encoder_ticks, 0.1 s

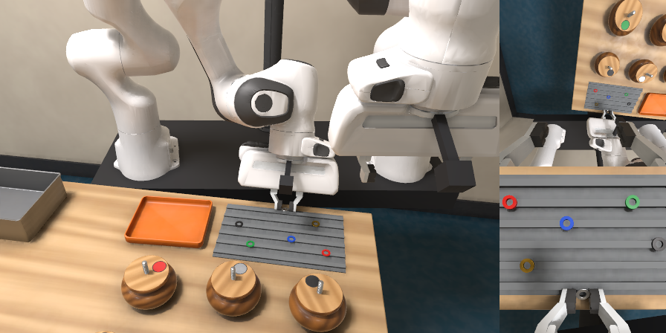R joints 8 13 45 143 -68 33 119, 357 13 15, 42 -6 -91, -14 -99 0, 15. L joints 18 0 5 112 0 68 24, 571 135 266, 0 0 -100, 0 -100 0, 80. Camera 953 -54 560, -80 -1 -60, -1 100 0
2137,2197,2558,3670,1279,2426,3402,15,2258,2049,2108,3318,2048,2825,2318,80

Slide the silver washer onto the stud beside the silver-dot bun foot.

2135,2194,2560,3670,1285,2424,3396,10,2258,2049,2108,3318,2048,2825,2318,80
